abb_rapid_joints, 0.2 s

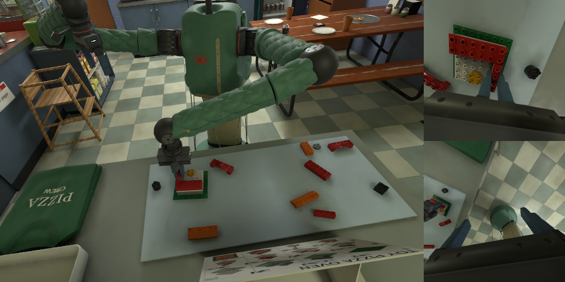R joints 115 65 -84 121 -65 108 -87, 576 -324 385, 0 0 -100, -52 -85 0, 110. L joints 103 25 -110 98 99 -74 82, 777 -3 61, 0 0 -100, 21 -98 0, 14. Torso joints 576. Base. Camera 1290 279 715, -72 -20 -66, -20 98 -8
T_ROB_R: MoveAbsJ [115.4,64.5,-83.6,120.8,-65.1,108.4,-87.4], vmax, fine, tool0;
T_ROB_R: g_MoveTo 110.0;
T_ROB_L: MoveAbsJ [102.8,25.0,-110.0,98.1,99.3,-73.9,81.8], vmax, fine, tool0;
T_ROB_L: g_MoveTo 14.4;
Set_torso [576.0];
Set_base [0.0,0.0,0.0];

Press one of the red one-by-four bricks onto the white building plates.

T_ROB_R: MoveAbsJ [115.4,64.5,-83.6,120.7,-65.1,108.4,-87.5], vmax, fine, tool0;
T_ROB_L: MoveAbsJ [102.5,25.0,-110.2,98.1,99.1,-73.7,81.8], vmax, fine, tool0;
T_ROB_L: g_MoveTo 0.4;
